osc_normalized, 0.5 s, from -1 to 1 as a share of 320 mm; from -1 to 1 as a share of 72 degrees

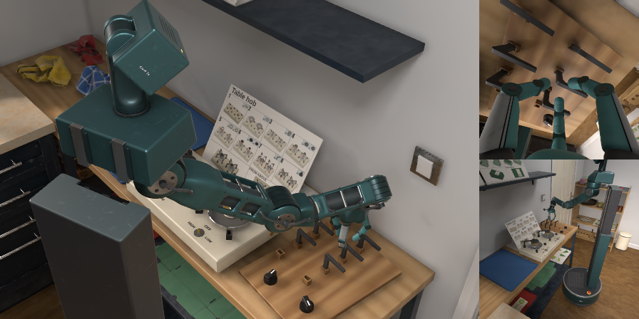R 509 -297 115, 0 0 -100, -43 -91 0, 35, tips 0 -25 152, 22 13 152, -22 13 153. Base. Camera -655 -604 1343, 68 38 -63, 49 -87 0

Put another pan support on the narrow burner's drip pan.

[0.000, 0.000, -0.073, 0.000, 0.000, 0.007, 0.77, 0.000, 0.019, 0.002, -0.019, -0.010, 0.000, 0.020, -0.011, 0.000, 0.000, 0.000, 0.000]
